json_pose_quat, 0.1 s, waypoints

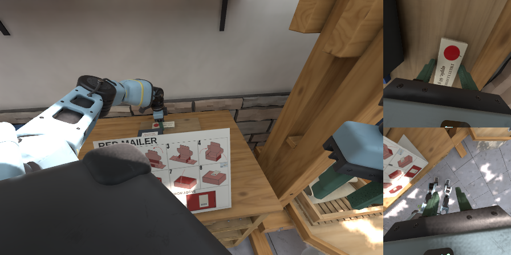R 390 -44 347, 0 1 -100, 42 -91 -1, 40. L 516 626 26, 6 -1 -100, 65 76 3, 57. Base. Head 43 41. Camera 158 57 577, 55 51 -66, 68 -73 0
{"right": {"position": [0.390, -0.044, 0.347], "rotation": [0.007, -0.976, -0.217, 0.001], "gripper": 0.040}, "left": {"position": [0.516, 0.626, 0.026], "rotation": [0.032, 0.345, 0.938, 0.005], "gripper": 0.057}, "base": [0.000, 0.000, 0.000], "head": [0.749, 0.722]}

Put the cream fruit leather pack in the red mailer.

{"right": {"position": [0.391, -0.044, 0.347], "rotation": [0.006, -0.976, -0.217, -0.001]}, "left": {"position": [0.517, 0.625, 0.026], "rotation": [0.032, 0.346, 0.938, 0.005], "gripper": 0.041}, "head": [0.744, 0.722]}
